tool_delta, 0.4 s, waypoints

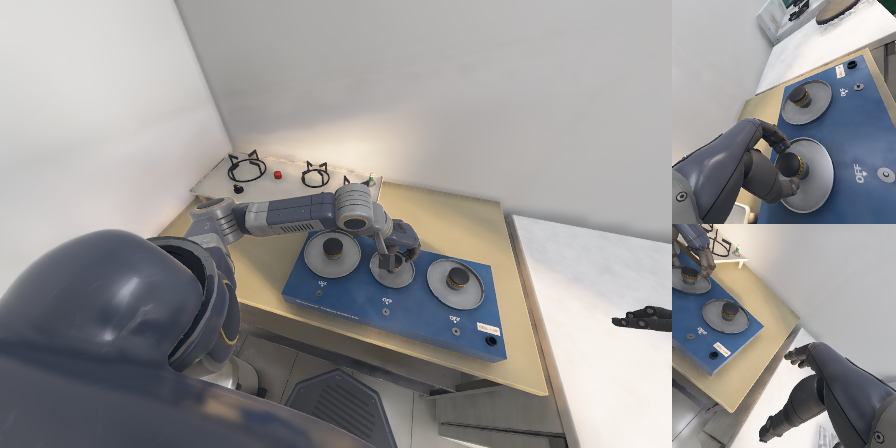R 466 385 54, 0 100 0, 14 0 99, 96, tips 15 -12 123, 21 106 124, 4 106 125, -13 107 122, -28 104 102. L 153 495 298, 3 100 1, -97 3 -24, 44, tips 14 -17 124, 24 -76 125, 6 -76 125, -10 -42 58, -21 -40 53. Base. Head 28 50. Camera 610, 0 77 64, 100 0 0

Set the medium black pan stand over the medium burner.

R500500500 L500499477500500500501t501499500i500499500m500499500r500500505l501501505 B500500500 E499500
